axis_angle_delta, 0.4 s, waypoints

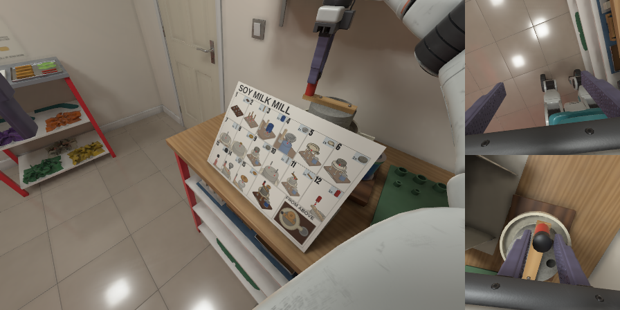R 505 -538 287, 0 0 -100, 44 -90 0, 39. L 416 146 373, 0 0 -100, 0 -100 0, 128. Base. Head -30 43. Camera 141 -41 492, 63 -37 -68, -50 -87 0

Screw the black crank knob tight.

right position: 0.0 0.0 -0.1; rotation: -0.07 0.17 0.98 0.4; gripper: 0.0
left position: 0.1 0.0 0.0
base: 0.0 0.0 0.0
